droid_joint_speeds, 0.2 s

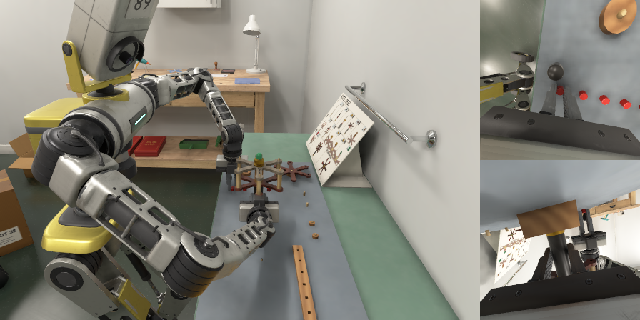R joints 59 24 -98 82 1 27 -124, 411 116 844, 0 99 -14, -100 0 0, 29. L joints 89 66 -121 124 70 -64 -28, 321 272 787, 0 0 -100, 100 0 0, 14. Torso joints 387. Base. Camera 383 -716 1386, -3 90 -44, 100 4 0

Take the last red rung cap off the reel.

[0.00, 0.00, 0.00, 0.00, 0.00, 0.00, 0.00, 1.00, 0.00, 0.00, 0.00, 0.01, -0.01, 0.00, 0.00, 0.70, 0.000, 0.000, 0.000, 0.00]
